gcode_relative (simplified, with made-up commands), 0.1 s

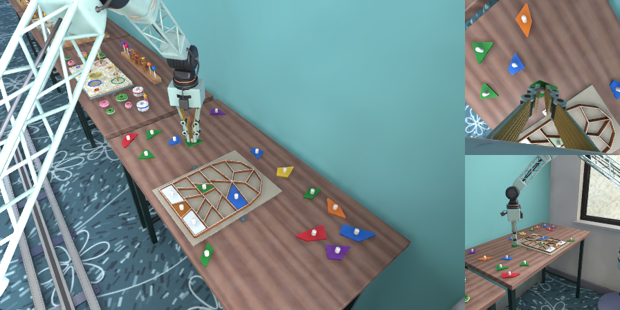R 749 541 85, 1 0 -100, 71 -71 0, 13. Base. Camera 277 -363 863, 45 60 -66, 80 -60 0

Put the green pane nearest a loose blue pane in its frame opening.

G91 G1 X-6.4 Y-20.5 Z1.5 A0.1 B-0.1 C-6.0 S11.4
